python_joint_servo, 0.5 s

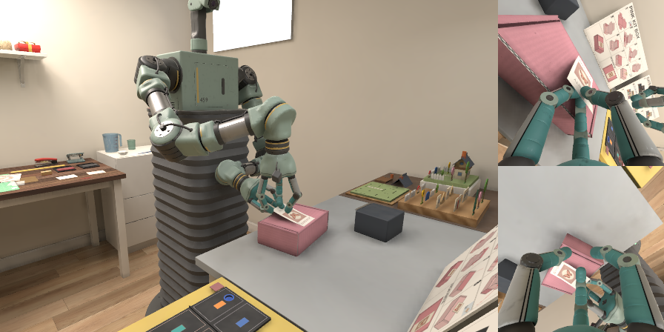R joints 55 20 -45 78 103 -132 -100, 566 -145 959, -2 11 -99, -99 -15 0, 34, tips 0 -25 147, 22 12 147, -21 12 147. L joints 25 5 -82 96 -8 -113 -57, 468 -23 893, 93 13 -34, 34 5 94, 0, tips 0 7 146, 6 -3 146, -4 -3 146. Torso joints 490. Base. Camera 1034 -722 1236, -69 69 -22, 70 71 1
right.servo_j([0.952, 0.342, -0.790, 1.361, 1.799, -2.311, -1.750])
right.gripper.move(0.034)
right.move_thumb(0.000, -0.025, 0.147)
right.move_index(0.022, 0.012, 0.147)
right.move_middle(-0.021, 0.012, 0.147)
left.servo_j([0.428, 0.095, -1.423, 1.676, -0.144, -1.964, -0.991])
left.gripper.move(0.000)
left.move_thumb(0.000, 0.007, 0.146)
left.move_index(0.006, -0.003, 0.146)
left.move_middle(-0.004, -0.003, 0.146)
torso.move(0.490)
base.move(0.000, 0.000, 0.000)

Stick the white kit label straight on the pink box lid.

right.servo_j([0.931, 0.178, -0.841, 1.307, 1.672, -2.251, -1.694])
left.servo_j([0.428, 0.095, -1.423, 1.677, -0.144, -1.965, -0.991])
left.gripper.move(0.034)
left.move_thumb(0.000, -0.018, 0.128)
left.move_index(-0.023, 0.013, 0.119)
left.move_middle(0.026, 0.015, 0.117)
